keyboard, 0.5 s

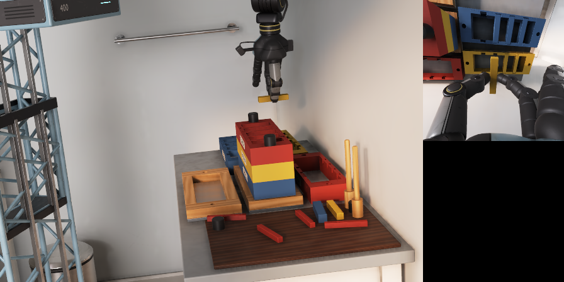R 151 331 1892, -2 99 11, -11 -11 99, 12, tips 0 -19 176, 30 114 166, 0 17 178, -30 114 165. Base. Camera 537, -2 24 97, 100 9 0

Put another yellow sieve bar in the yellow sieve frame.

> d13 f112 w19 i1 e1 x12
